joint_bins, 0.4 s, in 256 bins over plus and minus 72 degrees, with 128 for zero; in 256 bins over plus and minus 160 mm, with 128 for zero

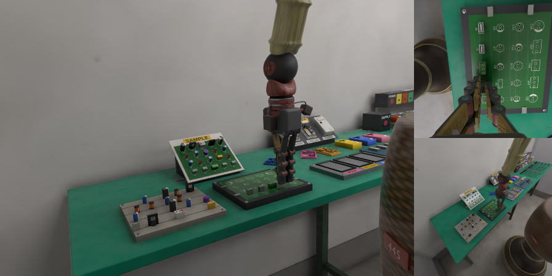R joints 51 15 45 104 0 17 -81, 302 -336 848, 0 0 -100, 50 -86 0, 7. Torso joints 287. Base. Camera 438 401 1111, 8 -98 -20, -100 -6 -7

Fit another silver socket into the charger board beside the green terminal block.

128 128 128 128 128 128 128 0 128 128 128 128
